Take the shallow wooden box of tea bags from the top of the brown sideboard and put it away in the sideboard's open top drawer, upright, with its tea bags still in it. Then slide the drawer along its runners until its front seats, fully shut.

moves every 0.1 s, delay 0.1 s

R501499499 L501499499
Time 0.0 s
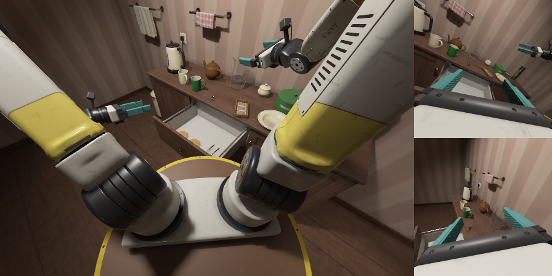C548 R548554420469527591583462539110e552480292 L429599388578514561562469428110e399508320

R501503500499501500500
R501509502497502501500
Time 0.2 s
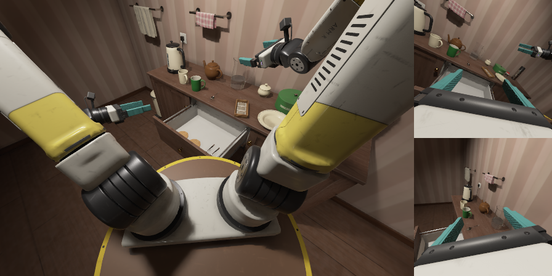C548 R548555420470527591584462539110e552480292 L429599388578514561562469428110e399508320

R502519506494505501500
R503530510491508502500
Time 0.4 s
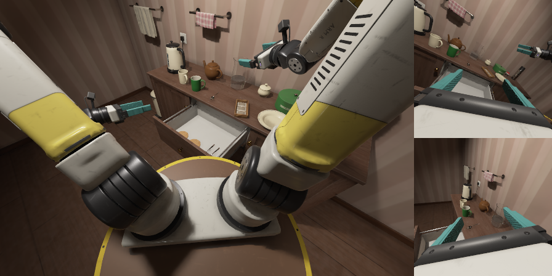C548 R549559422472531591585464538110e553481294 L429599388578514561562469429110e399508320

R503537511490509503500
R503539511490510503500
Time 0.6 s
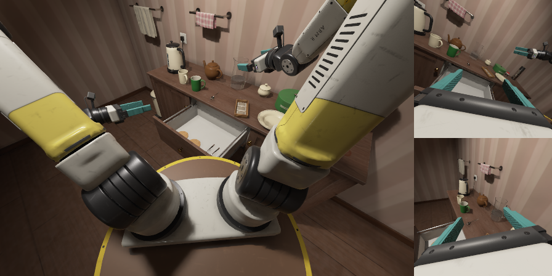C548 R549567425478537590589469535110e554482300 L429599388578514561562469429110e399508320

R504540510490511503500
R504540508490511504500
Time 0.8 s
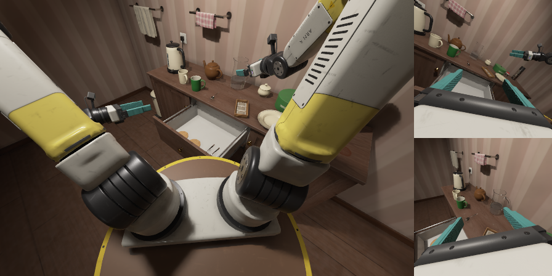C548 R550577427484544588592474529110e555483306 L429599388578514562562469429110e399508320

R504540507491511504500
R504539506492512504500
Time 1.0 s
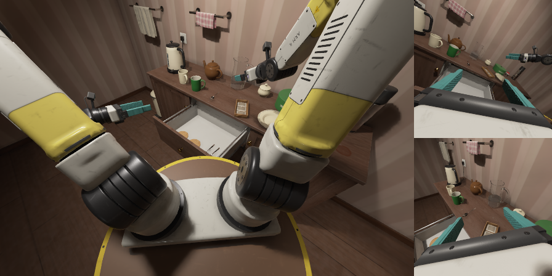C548 R550586429490550586595479523110e555485313 L429599388578514562562469429110e399508320

R503535504494511504500e491509532
R503528502496509504500e480507529
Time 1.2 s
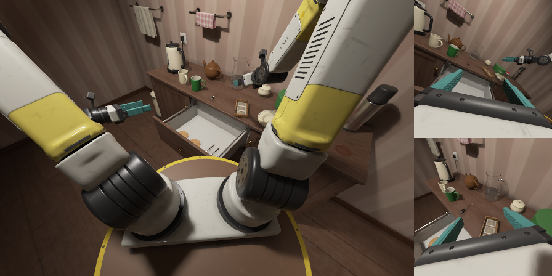C548 R551594430496554584597483516110e554487320 L429599388578514562563469429110e399508320

R503523501497507503500e472506527
R503524501497507503500e467508529
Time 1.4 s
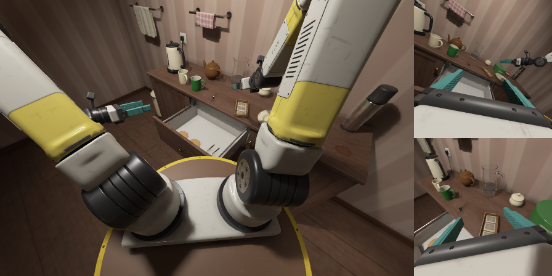C548 R551599431498556583598486511110e548488325 L429599388578514562563469429110e399508320

R504531502497510504500e458514535
R504537501497512505500e448521541
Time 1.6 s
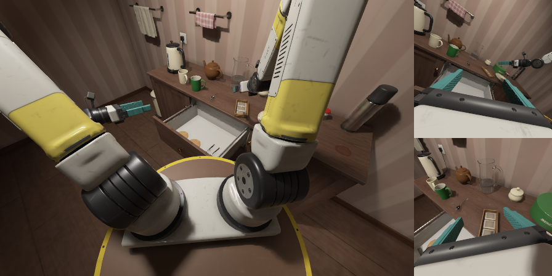C548 R552606431502558581599490504110e539491333 L429599388577514562563469429110e399508320

R504539499497512505500e441527541
R504538498498512505500e437534539
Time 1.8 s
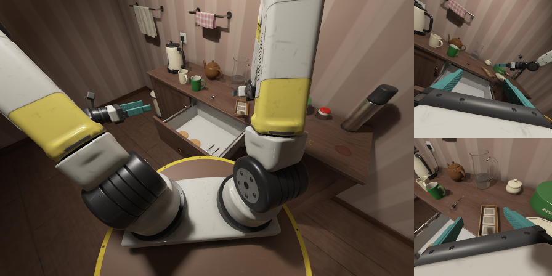C548 R553615431507560579600494496110e527496342 L429599388577514562563469429110e399508320

R504537497499512504500e434542536
R504533497500511504500e437546529
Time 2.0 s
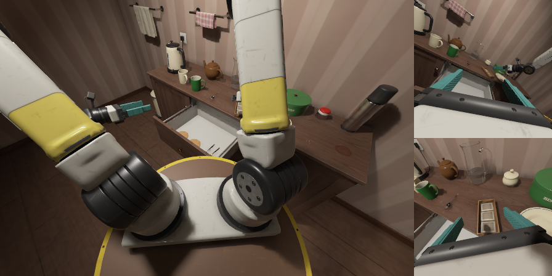C548 R554624431512561578599497487110e513505349 L429599388577514562563469429110e399508320

R503523497500508503500e453538519
R502513497500505501500e471525510
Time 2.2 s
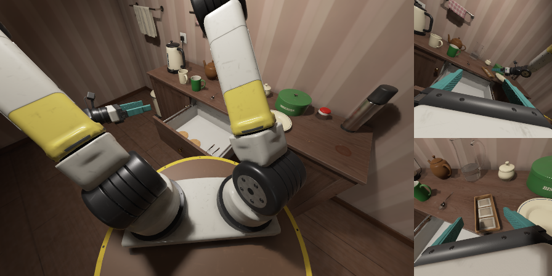C548 R554629431515562577598500481110e502513354 L429599388578514562562468429110e399508320

R502505498e486513505
hold
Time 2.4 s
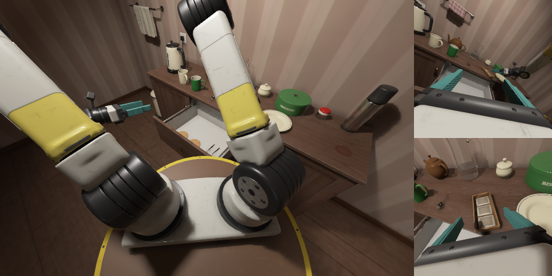C548 R555630430517562577598500479110e499516354 L429599388578514562562469429110e399508320

R501500499
hold
hold
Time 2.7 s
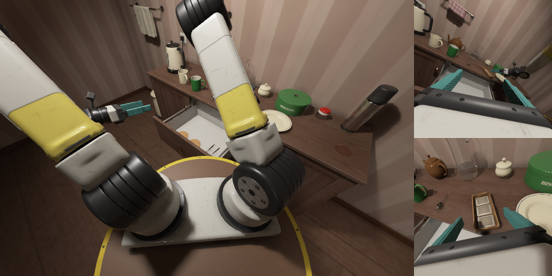C548 R554631430517562577598500479110e499516355 L429599388578514561562468429110e399508320

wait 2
R502500498
hold
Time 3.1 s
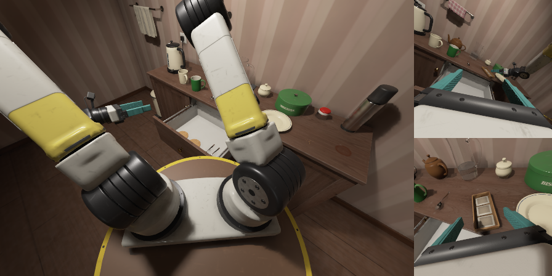C548 R555631430517562577598500479110e499516355 L429599388578514561562468429110e399508320

hold
R502502503e498507505
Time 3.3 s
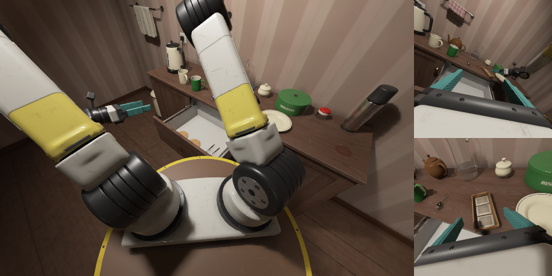C548 R555631430517562577598500479110e499516355 L429599388578514561562468428110e399508320

R503506509e494514509
R505512517e493523515
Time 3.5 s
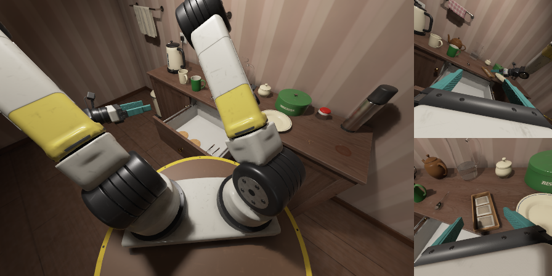C548 R555632432517562577598500479110e497519356 L429599388578514561562469429110e399508320

R507517523e498527519
R507521526
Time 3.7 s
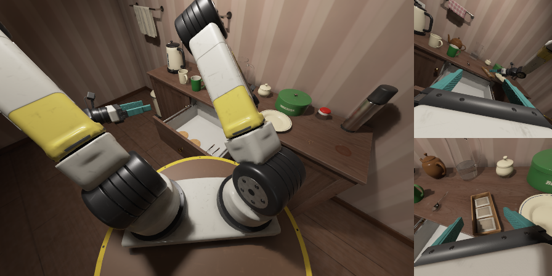C548 R557636438517562577598500479110e497525360 L429599388578514562562468429110e399508320

R506522526
R506519523
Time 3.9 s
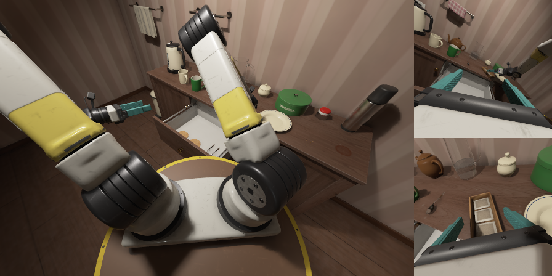C548 R558641444517562577598500479110e498530365 L429599388578514562562468429110e399508320

R505516519
R504512513
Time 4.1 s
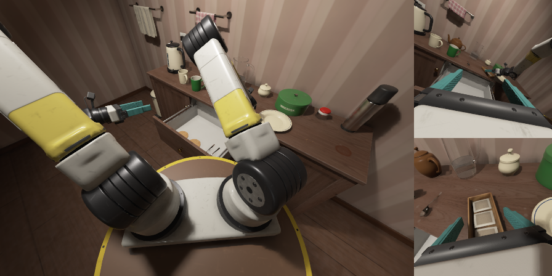C548 R559645448517562577598500479110e499535368 L429599388578514562562468429110e399508319

R503508508
R502503504
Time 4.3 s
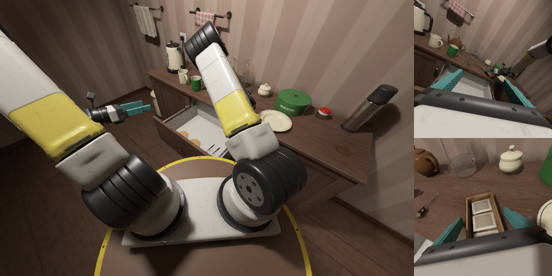C548 R559647450517562577598500479110e500537369 L429599388578514562562468429110e399508319

hold
R500499499
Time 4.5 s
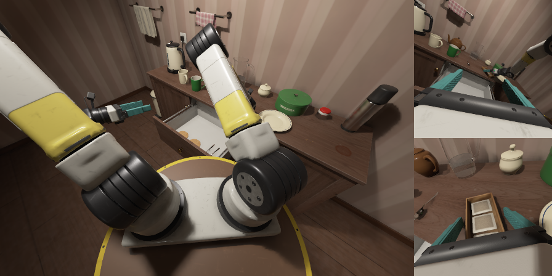C548 R559647451517562577598500479110e500537369 L429599388578514561562469429110e399508319

R500499499501500500463
hold
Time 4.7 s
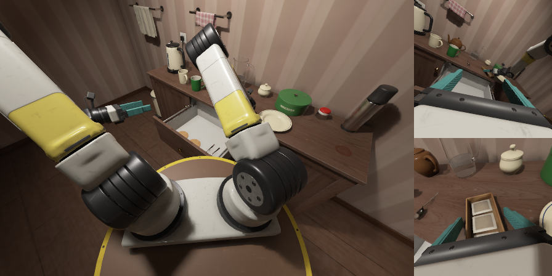C548 R559647451517561577598500479110e500537369 L429599388578514561562469429110e399508319

hold
hold
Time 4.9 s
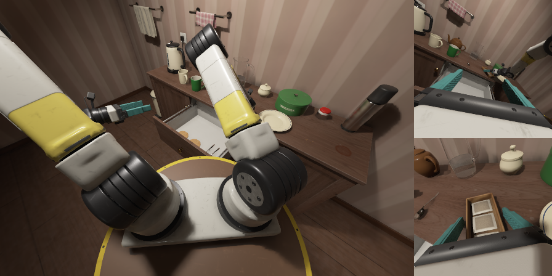C548 R559647451517561577598500479084e500538369 L429599388578514561562468429110e399508320

hold
hold
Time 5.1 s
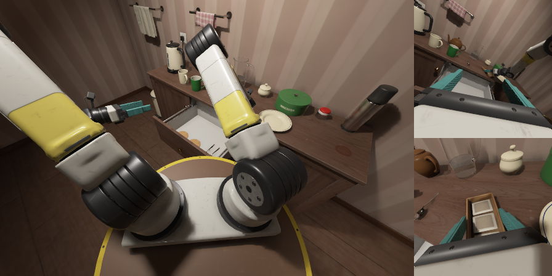C548 R559647451517561577598500479084e500538369 L429599388578514561562468429110e399508320

R501499499
R501495499
R501489499
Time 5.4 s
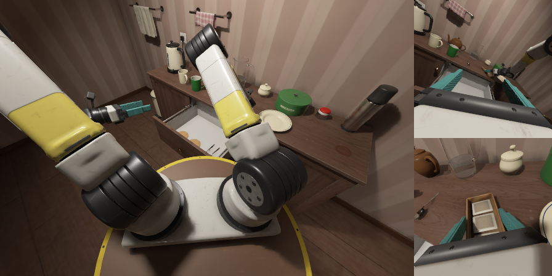C548 R559647451517561577598500479084e500537369 L429599388578514561562468429110e399508319

R501480499
R501475499
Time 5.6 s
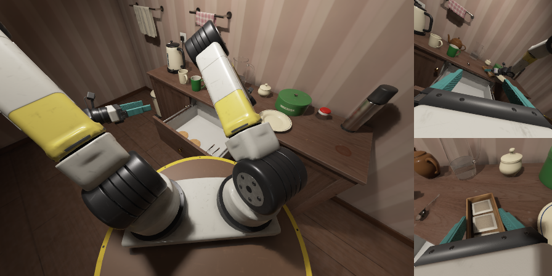C548 R559643451517561577598500479084e501533367 L429599388578514561562468428110e399508319

R501479499
R501485499
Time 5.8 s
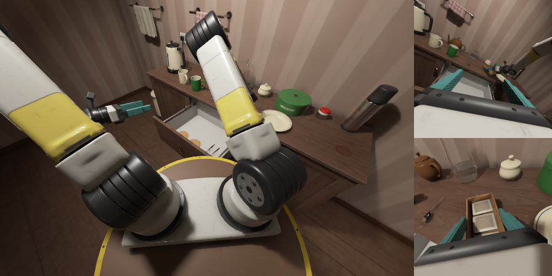C548 R559638451517561577598500479084e502529365 L429599388578514561562469428110e399508319

hold
hold
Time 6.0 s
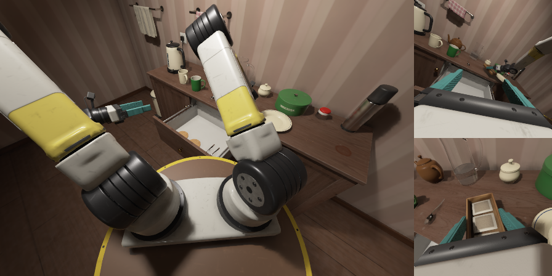C548 R559636451517561577598500479084e502527364 L429599388578514561562468428110e399508320

R500499500
hold
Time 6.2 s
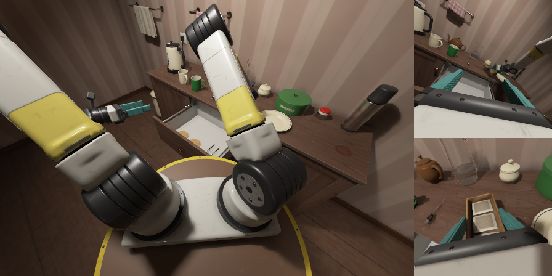C548 R559636451517561577598500479084e502527364 L429599388578514561562468429110e399508320

R500499499
R494499498500498500500
